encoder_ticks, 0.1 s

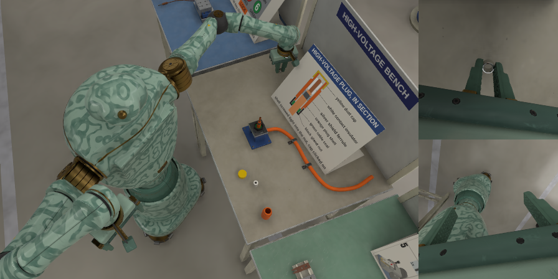R joints 151 58 -93 117 -105 147 -173, 318 -261 1233, 0 0 -100, 0 -100 0, 110. L joints 114 102 -110 82 119 -101 -30, 305 676 906, 0 0 -100, -67 -74 0, 18. Torso joints 287. Base. Camera 622 -246 2075, -29 34 -90, 81 58 -4
3768,2710,988,3375,858,3722,85,110,3341,3209,799,2979,3403,904,1702,18,287,0,0,2048

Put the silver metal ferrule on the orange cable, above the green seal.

3768,2710,988,3374,859,3722,85,110,3347,3251,869,3123,3435,792,1855,0,287,0,0,2048
